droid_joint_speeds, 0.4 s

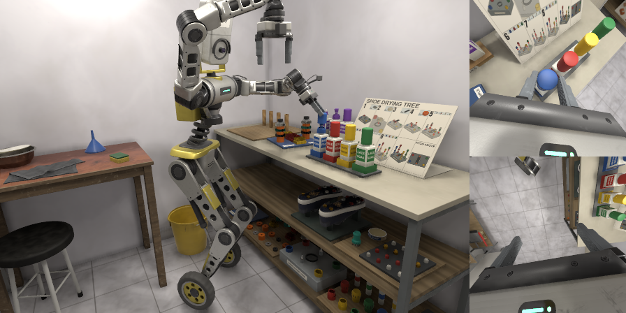R joints 155 32 -128 77 -41 106 69, 406 -225 1238, 0 0 -100, 57 82 0, 110. L joints 82 45 -71 115 -125 87 63, 521 157 1001, 63 -3 -78, -5 -100 0, 39. Torso joints 365. Base. Camera 704 -1265 1231, -39 87 -30, 92 39 -4

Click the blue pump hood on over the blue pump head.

[0.00, 0.00, 0.00, 0.00, 0.00, 0.00, 0.00, 0.00, -0.14, 0.02, -0.07, 0.03, -0.15, -0.10, 0.05, 1.00, 0.000, 0.000, 0.000, 0.000]
